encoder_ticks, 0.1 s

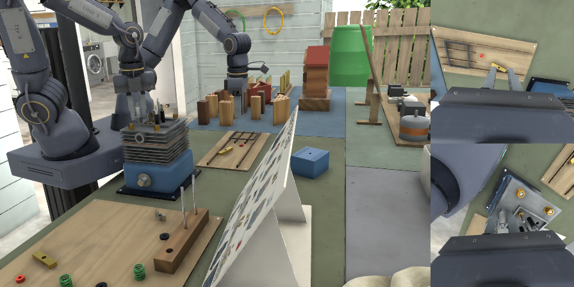R joints -30 13 18 126 -21 58 109, 257 -45 205, 0 0 -100, 73 68 0, 20. L joints 12 25 16 104 -32 57 -147, 446 242 154, 0 0 -100, 22 -98 0, 26. Torso joints 524. Base. Camera 926 -805 462, -45 82 -34, 88 47 -5
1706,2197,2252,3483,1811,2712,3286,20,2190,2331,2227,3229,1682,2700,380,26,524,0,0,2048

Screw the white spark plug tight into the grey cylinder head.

1672,2196,2216,3483,1821,2711,3597,0,2190,2331,2227,3229,1683,2701,380,26,524,0,0,2048
